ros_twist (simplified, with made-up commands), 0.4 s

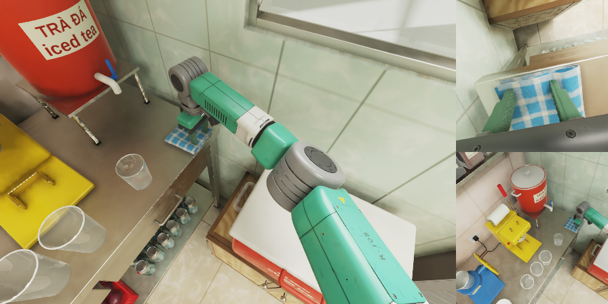R 540 -378 798, 0 1 -100, 0 100 1, 50. Base. Camera 237 -61 1325, 29 -48 -83, -85 -52 0

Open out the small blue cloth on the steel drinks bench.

twist: {linear: {x: 0.008, y: -0.006, z: 0.035}, angular: {x: 0.00, y: -0.02, z: 0.00}}
gripper: {position: 0.050}
cmd_vel: {linear: {x: 0.000, y: 0.000}, angular: {z: 0.000}}
